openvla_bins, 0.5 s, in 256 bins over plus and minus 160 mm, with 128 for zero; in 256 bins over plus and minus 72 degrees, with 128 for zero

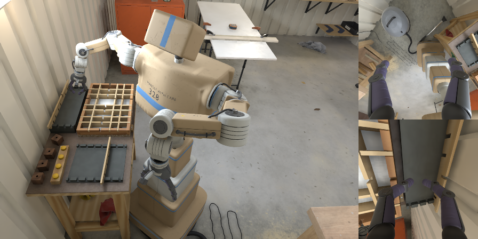R -664 -176 1571, -37 68 63, -93 -22 -31, 18, tips 0 -18 146, 0 17 146. L -76 244 894, -8 71 70, -81 -45 37, 126, tips 0 75 146, 0 -74 147. Base. Camera 1137, 8 -71 -69

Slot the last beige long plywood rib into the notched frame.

62 150 107 127 122 134 40 128 128 128 128 128 128 128 128 128 128 128 128 255 128 128 128 128 128 128 128 128 128
